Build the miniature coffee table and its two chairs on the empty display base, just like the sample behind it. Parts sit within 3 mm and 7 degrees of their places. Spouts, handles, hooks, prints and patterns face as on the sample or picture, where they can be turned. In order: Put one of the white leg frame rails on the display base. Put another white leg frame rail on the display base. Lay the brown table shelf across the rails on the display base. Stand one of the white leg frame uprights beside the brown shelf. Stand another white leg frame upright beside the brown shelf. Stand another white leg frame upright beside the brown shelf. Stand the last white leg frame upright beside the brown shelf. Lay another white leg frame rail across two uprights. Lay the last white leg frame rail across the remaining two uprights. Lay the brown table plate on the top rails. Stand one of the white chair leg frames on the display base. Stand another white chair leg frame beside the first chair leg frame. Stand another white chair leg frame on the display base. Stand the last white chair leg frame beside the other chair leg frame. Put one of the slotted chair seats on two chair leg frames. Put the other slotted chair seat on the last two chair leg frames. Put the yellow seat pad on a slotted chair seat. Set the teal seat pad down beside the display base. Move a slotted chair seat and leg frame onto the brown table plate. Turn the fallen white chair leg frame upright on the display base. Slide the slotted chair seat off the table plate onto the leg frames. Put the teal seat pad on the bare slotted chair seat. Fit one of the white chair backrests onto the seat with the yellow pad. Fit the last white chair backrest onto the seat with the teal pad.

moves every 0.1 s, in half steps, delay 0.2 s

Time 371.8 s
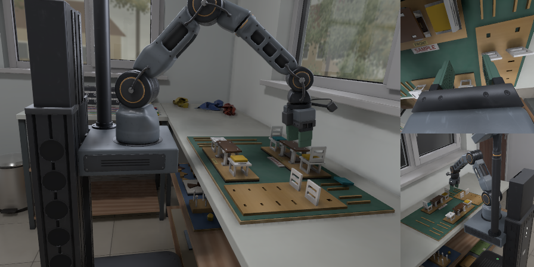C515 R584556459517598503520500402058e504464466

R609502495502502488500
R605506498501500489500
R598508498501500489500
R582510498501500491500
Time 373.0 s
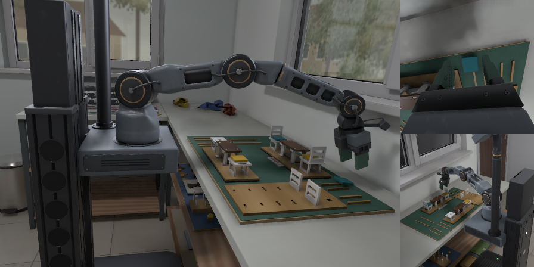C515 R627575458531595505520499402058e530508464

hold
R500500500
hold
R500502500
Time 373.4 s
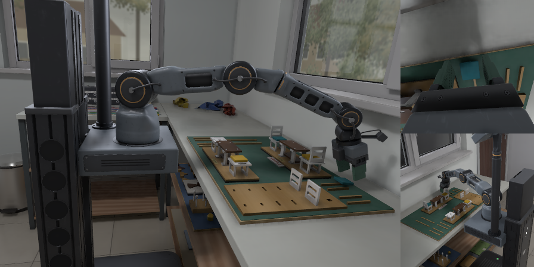C515 R627579458531595505520499402058e530510464

R498508499501500503500
R497516498
R498520496501500503500
R498518499500500500482
R500514500500500500500
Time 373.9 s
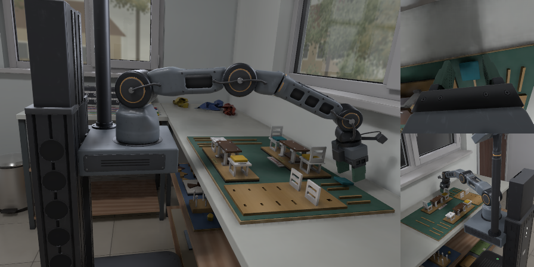C515 R627581458530595506520500402058e531512463

R500508500
hold
R500502500
hold
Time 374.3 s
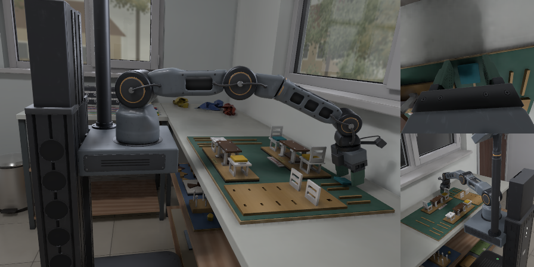C515 R627584457529595506520500402050e531514463

hold
hold
R500500500500500500495
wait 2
R500484500
R500460500
R500428500
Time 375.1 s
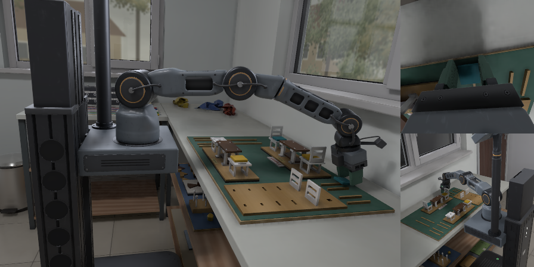C515 R627584457529595506520500402044e531513463

R498408499
R497406501
R494420503
R479442513
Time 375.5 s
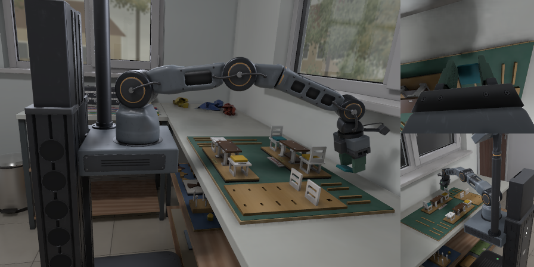C515 R627568457530595506520500402044e529503463

R460458526
R442468536501498498500
R430476543
R417482549501500498500
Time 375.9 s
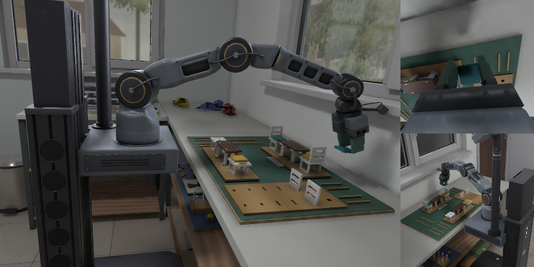C515 R622557460530595506520500402044e525492465

R408484556501500498500
R405488557501500498500
R404492558501500498500
R404496558501500498500
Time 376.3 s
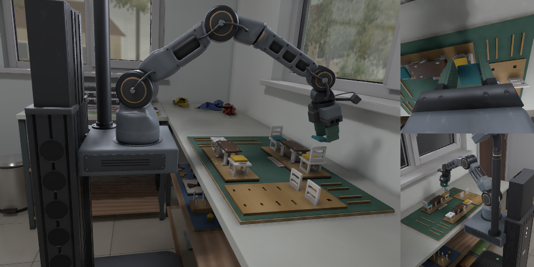C515 R605553470532594507520500402044e512471470

R404498558501498498500
R405500557501498498500
R405502557501500498500
R404504558501500498500
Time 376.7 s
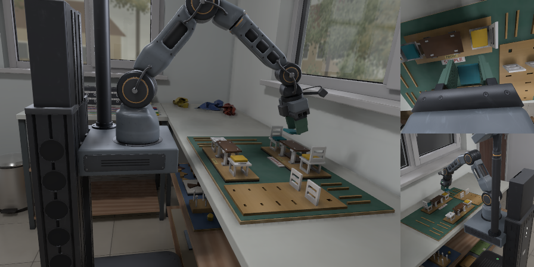C515 R585551483535594507521500402044e497459475

R404506558499500497500
R405508557499500497500
R407510558502498497500
R411512555
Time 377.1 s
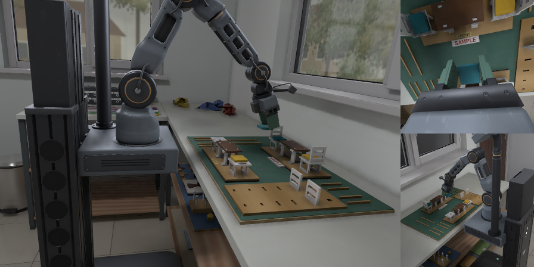C515 R565552495537593507521499402044e484451478

R416516551501500498500
R425518547501500498500
R437520542
R446522534501500498500
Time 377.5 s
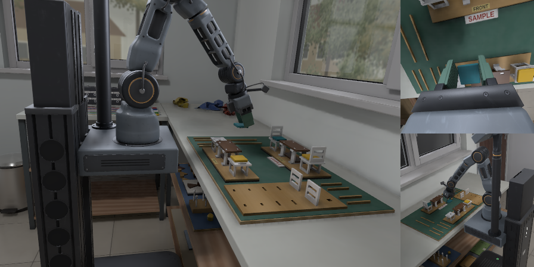C515 R546555507539592508521500402044e473448480

R456524528
R465528521
R476532514
R486536508
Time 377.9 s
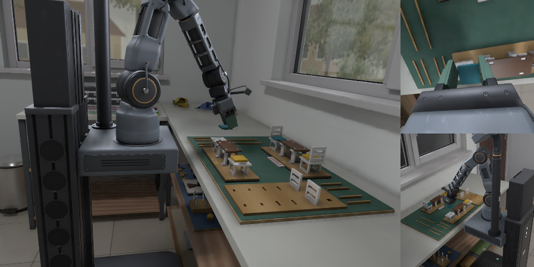C515 R534559515541591509522500402044e469447482

R496534502
R500526500
R500514500
R500506500
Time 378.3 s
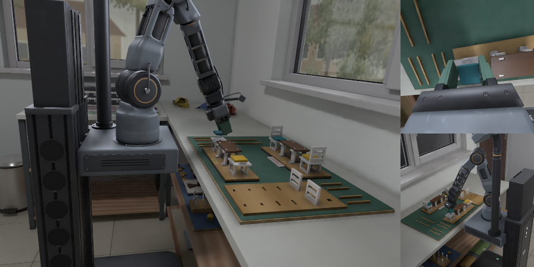C515 R531566517540591509522500402044e474449486

hold
hold
hold
R500502500501500498500
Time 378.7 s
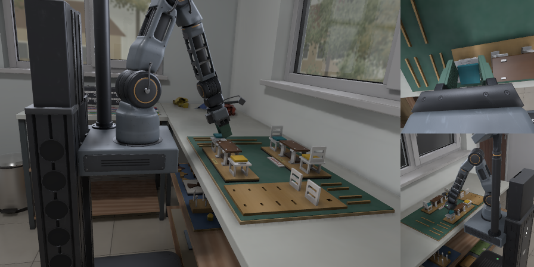C515 R531568517540591509522500402044e476450487

R502506501
R502510501
R503510499
R501508498
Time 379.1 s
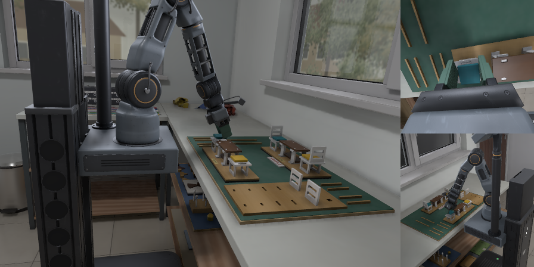C515 R531569517541591510522501402044e476450488

R500508500
R498512499
R498516499
R500518500
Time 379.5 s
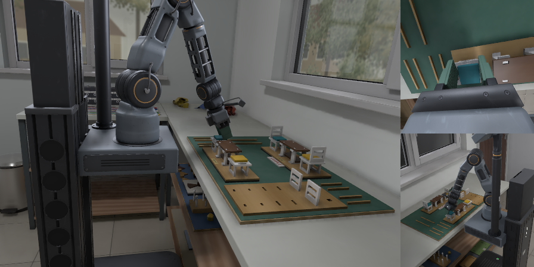C515 R531570517541591510522501402044e478451489

R500516500
hold
hold
hold
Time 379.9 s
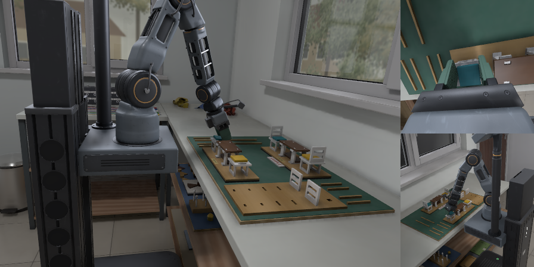C515 R531572517541591510522501402044e479451490

R501510498497500505500
R502510501497500510500
R502508501496500511500
R502506504496500511500
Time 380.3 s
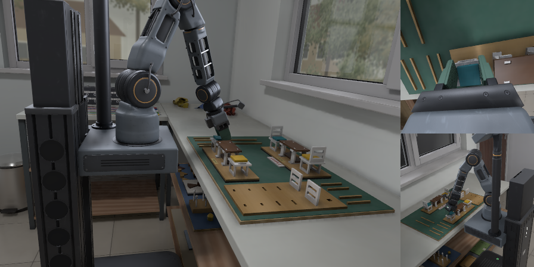C515 R530572517540591510522501402044e479451490

R501506503497500510500
R499506502500500504500
R498506499
R499506497
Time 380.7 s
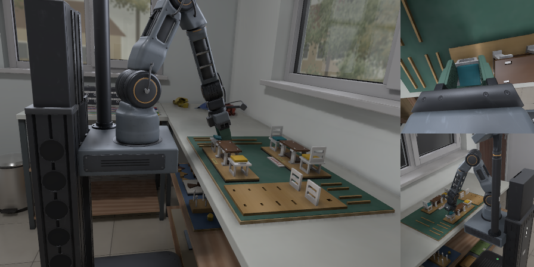C515 R530572517534594507521500402044e480452490

R502508497
R504508498
R504512498
R501516498
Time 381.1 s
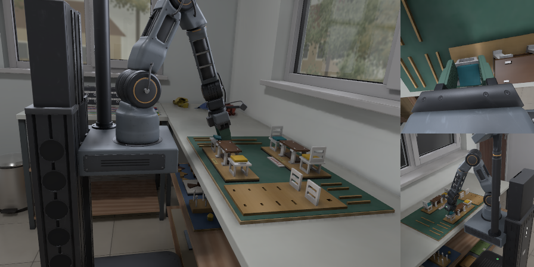C515 R530572517533594508521500402044e480452490

R498518499
hold
hold
hold
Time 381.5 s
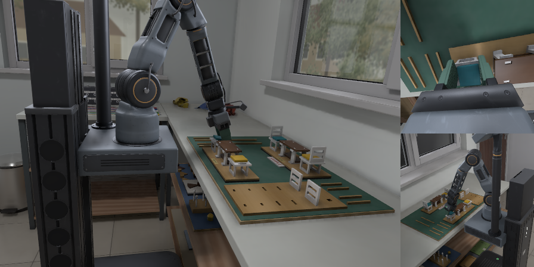C515 R530572517534594508522500402044e480452490

R504506500
R504498500
R504496500
hold
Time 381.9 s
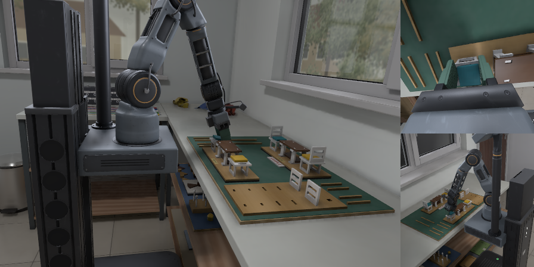C515 R530572517533594508521500402044e480452490

hold
hold
R499504497498500508500
R497510498495502518500
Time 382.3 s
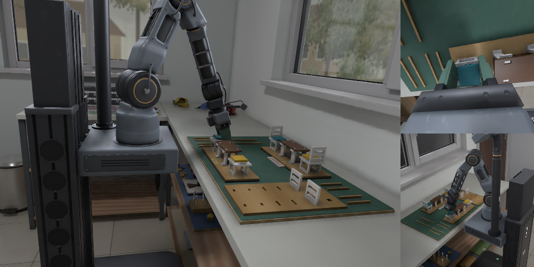C515 R530572517533594507521500402044e479452489

R494514499494502522500
R491516499495500518500
R494518499
R496520500500500504500
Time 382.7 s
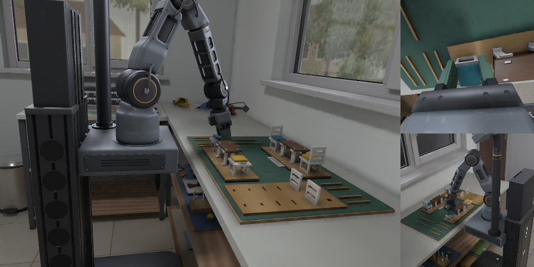C515 R530573516524597505520500402044e481452490

R496526500
R497528498
hold
hold
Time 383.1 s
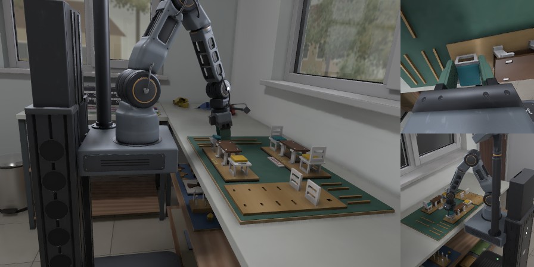C515 R530573517520598504521500402044e482453490

R498518499
R498510499
R498508499
hold
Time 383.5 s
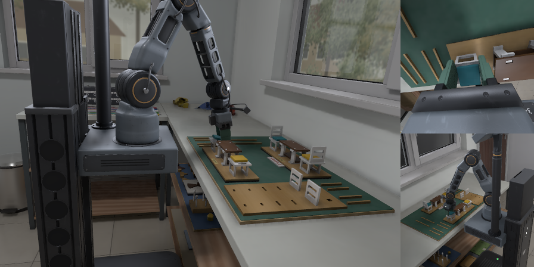C515 R529573517520598504521500402044e482453490

hold
R497512498495500513500
R495518497493500528500
R494522499491500536500
